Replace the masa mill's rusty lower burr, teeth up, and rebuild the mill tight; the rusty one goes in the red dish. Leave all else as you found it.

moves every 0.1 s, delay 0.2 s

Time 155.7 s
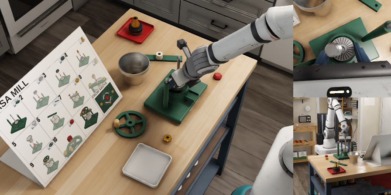C550 R529759484471587541581500558057e604643430

hold
hold
R501490500
R501479500
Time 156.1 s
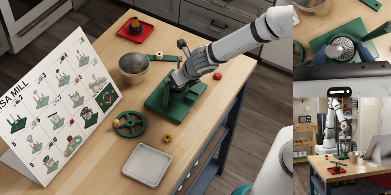C550 R529759484471587541581500558072e604643430

R500468500
R500462500
R500459500
R500458501
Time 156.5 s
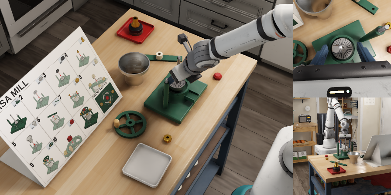C550 R529751484471587541581500558072e609642428

R496460508
R492465518500501500500
R485475535500502500500
R478486550500503500500
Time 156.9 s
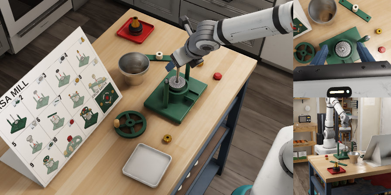C550 R528734485471587541581500558072e618640423

R474498560500503500500
R473507562500503500500
R473513562501503500500
R473517562501503500500
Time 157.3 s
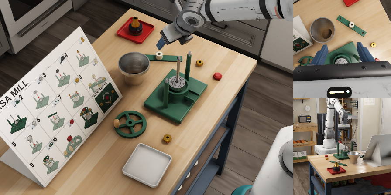C550 R521727504472587541583500555072e608642431

R474520561501503501500
R474521560501503501500
R474524559501503500500
R474526559501503500500
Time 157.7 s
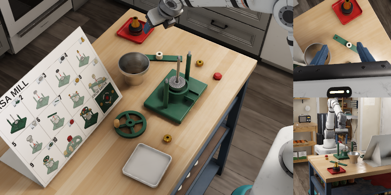C550 R510734529474587542585500552072e592651448

R475528558501503501500
R477528555501503501500
R479528548501503501500
R482526539501502500500
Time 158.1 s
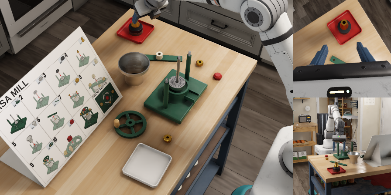C550 R500744554476587543588500548072e578668466

R488521526501502500500
R493515516
R497507507
hold
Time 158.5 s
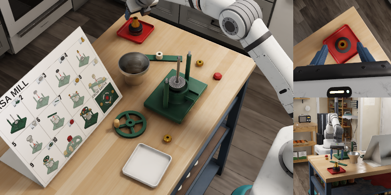C550 R493754570478587544589500545072e569686479

hold
R500500499
R500502499
R500512499
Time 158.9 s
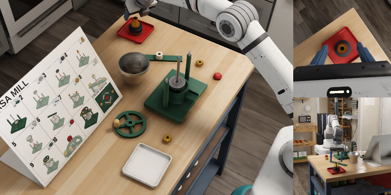C550 R492756572478587545589500545072e568689480

R500522499
R500530500
R499529500
R500523500
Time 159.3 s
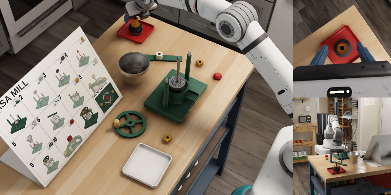C550 R492761572478587545589500545072e568690480

R500515500
R501508500
hold
hold
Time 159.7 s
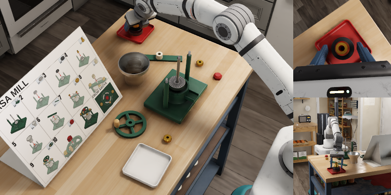C550 R492771572478587545589500545072e566693482

R500499500500500500469
hold
hold
hold
hold
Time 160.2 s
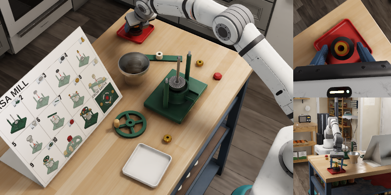C550 R492771572478587545589500545069e566693482

hold
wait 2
R500495499
R501488498
R505472489500499501500
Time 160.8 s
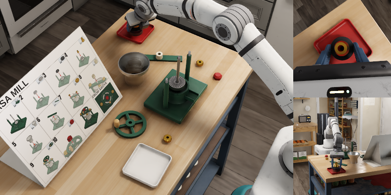C550 R492771572478587545589500545053e566693482

R510457478500498501500
R516447464501497500500
R520450453500497500500
R523455447500498500500
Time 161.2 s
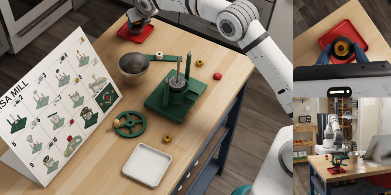C550 R494762568477587544589500546053e569685478

R525459444500498500500
R525462443500497499500
R526464441499497500500
R526466440499497500500
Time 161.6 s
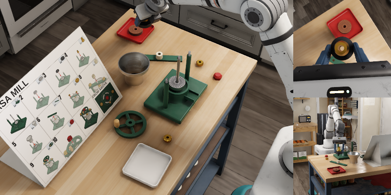C550 R502744547475586544587500549053e581663462

R527468440499497500500
R527470439500497499500
R527473438500497499500
R527476438500497500500
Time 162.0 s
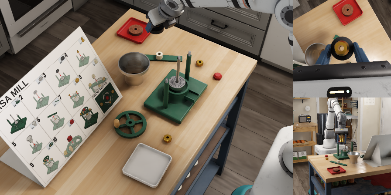C550 R513731523473586542585500553053e596648443

R526479441499497500500
R523486449
R518493458499498500500
R512501471
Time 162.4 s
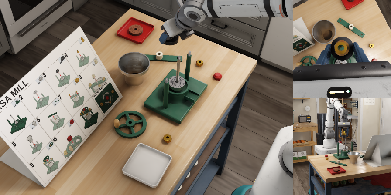C550 R523721497471586542582500557053e614641427

R507505483
R503505493
R501502498
hold
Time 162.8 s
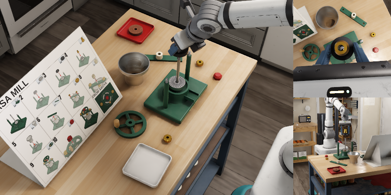C550 R529721484471587540581500558053e623640420

hold
R500504500
R501509499
R501512499
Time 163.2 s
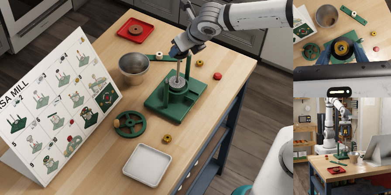C550 R529722484471587540581500558053e624640420

R500511500
R500510500
R500508500
R501504499
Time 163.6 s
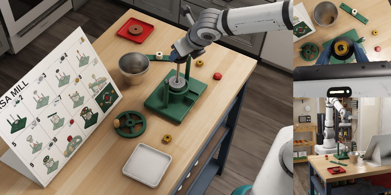C550 R529727484471587540581500558053e622640421

hold
hold
hold
R500509500
R500520500
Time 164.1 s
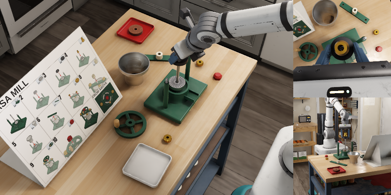C550 R529729484471587540581500558053e621640421

R500529500
R500531500
R501533500
R501532500
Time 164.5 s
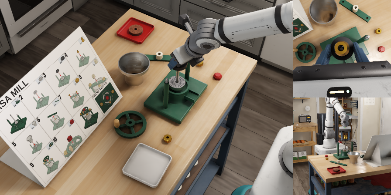C550 R529736484471587540581500558053e618640423

R501527500
R500523499
R501516499
R501511500
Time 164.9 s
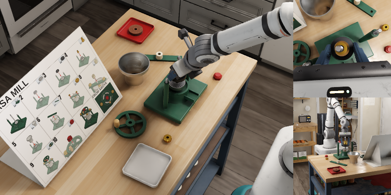C550 R529750484471587540581500558053e611641427

R500504500
hold
hold
hold
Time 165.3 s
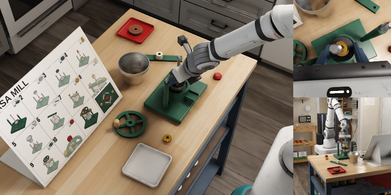C550 R529755484471587540581501558053e607642429

R501500500500500500519
hold
hold
hold
hold
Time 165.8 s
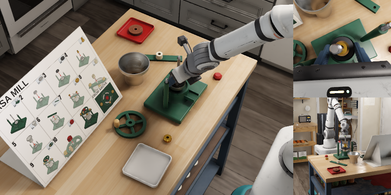C550 R529755484471587540581501558063e607642429

hold
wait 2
R500485500
R500469500
R500455500
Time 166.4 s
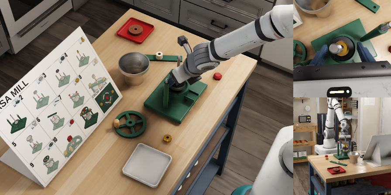C550 R529755484471587540581500558072e607642429

R499451500500501499500
R494453504497505497500
R487461508493509495500
R472474517489514494500
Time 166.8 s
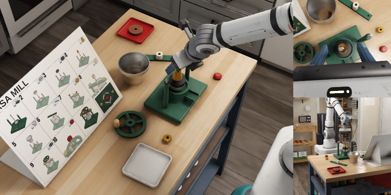C550 R529737484472587540582500557072e616640424

R459487525487516493500
R451502530486518493500
R449514530486518494500
R451525528485518495500
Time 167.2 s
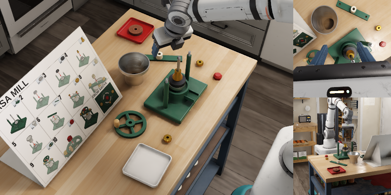C550 R516727492487595530592500540072e605643430

R455533526485518497500
R465537520487516498500
R476536513490513499500
R487529506492510500500
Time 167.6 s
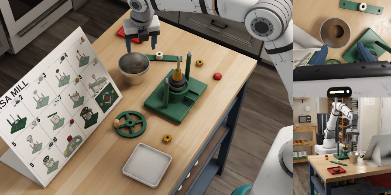C550 R497738503499599510599500514072e578658448

R495520502495507500500
R499510500
hold
R500500500500500501500
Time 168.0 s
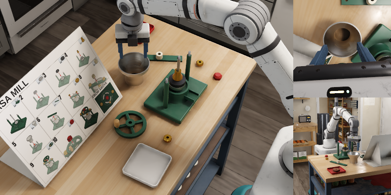C550 R492749506501600500600499501072e568670456

hold
hold
R501510500
R501520500
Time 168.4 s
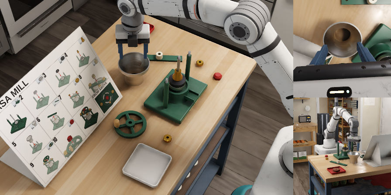C550 R492749506500600500600500501072e568670457

R501522500
R500516500500500500530
R500509500
R500504500
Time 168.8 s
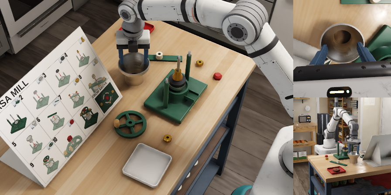C550 R492756506500600500600500501072e567671457

hold
hold
hold
hold
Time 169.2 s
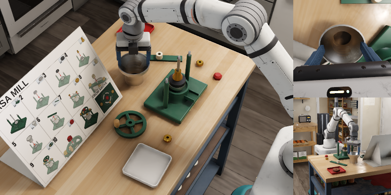C550 R492758506500600500600500501090e566671458

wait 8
R500496500
R500489499
R501471499500504500500
R502454499500508500500
R506442497500512500500
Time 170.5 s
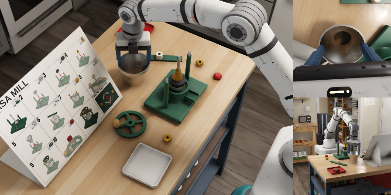C550 R492756506500600500600500501091e567671457

R509438495500513500500
R515436492500513500500
R519437489500513500500
R526440485500514500500
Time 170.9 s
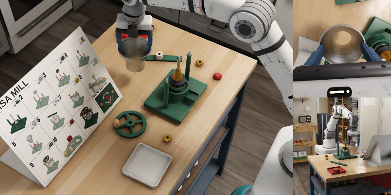C550 R494735505500600500599500486091e571665454

R531445482500514500500
R539452478499513500500
R545461475499513500500
R549475472500513500500
